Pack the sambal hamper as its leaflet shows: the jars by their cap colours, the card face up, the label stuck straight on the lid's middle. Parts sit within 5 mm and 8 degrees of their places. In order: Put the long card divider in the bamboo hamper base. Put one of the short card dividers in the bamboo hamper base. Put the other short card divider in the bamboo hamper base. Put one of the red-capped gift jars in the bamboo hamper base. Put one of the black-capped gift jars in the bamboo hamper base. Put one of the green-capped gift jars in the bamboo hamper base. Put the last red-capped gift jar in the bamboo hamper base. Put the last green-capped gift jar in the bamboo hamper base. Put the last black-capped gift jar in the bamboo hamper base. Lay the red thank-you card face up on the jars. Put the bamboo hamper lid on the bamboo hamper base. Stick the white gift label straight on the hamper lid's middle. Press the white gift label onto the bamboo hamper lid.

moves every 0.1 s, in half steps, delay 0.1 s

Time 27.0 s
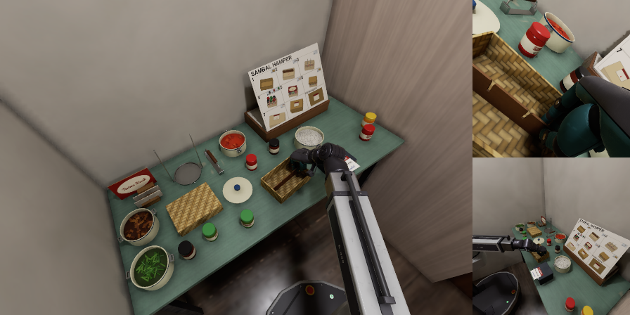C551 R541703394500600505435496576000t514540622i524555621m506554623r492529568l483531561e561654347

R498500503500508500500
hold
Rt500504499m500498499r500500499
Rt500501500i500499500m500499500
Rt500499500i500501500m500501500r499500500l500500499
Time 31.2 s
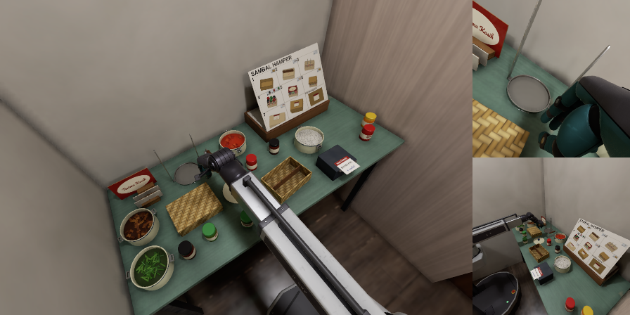C551 R436683379484599497447494585010t514535622i524560622m506560623r491531579l482532570e475638339

R388498483499504507500
R390498484499504507500
R390498484498504506500
R390500484498504506500
R389504486
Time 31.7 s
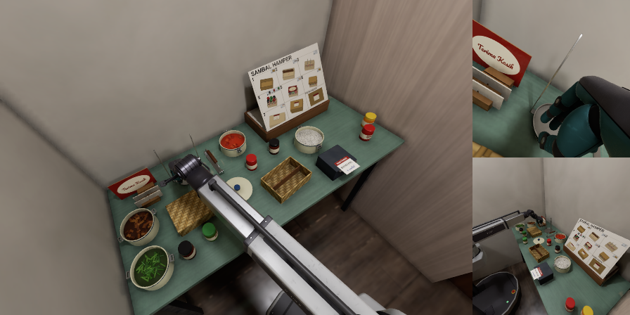C551 R407682375480598497450492586010t514535622i524560622m506560623r491531579l482532570e450639337

R392508488499502504500
R401514490497502508500
R417522495494502508500
R443532501493500505500
R463534504493498505500
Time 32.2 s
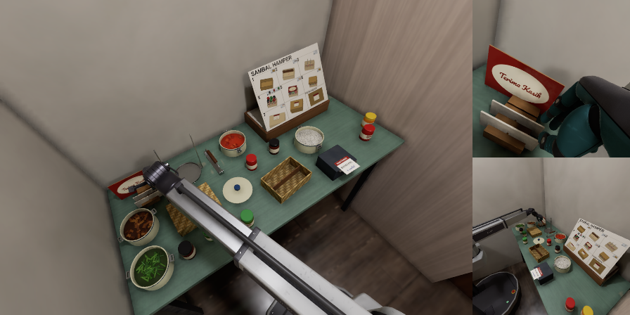C551 R382686373476597494452493587010t514535622i524560622m506560623r491531579l482532570e430643338

R483522505
hold
hold
hold
R502500501
hold
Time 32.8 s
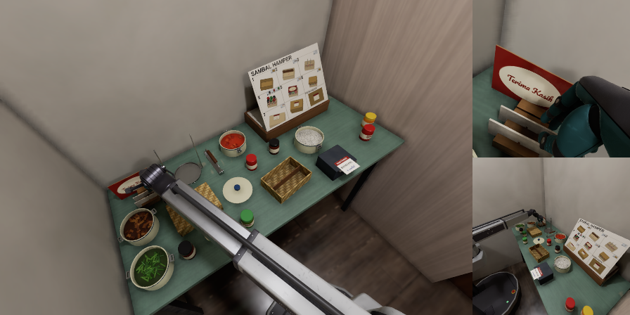C551 R378690373474596492451494587010t514535622i524560622m506560623r491531579l482532570e428646340

R504500501
hold
hold
hold
R500522500
R500544497500498500500
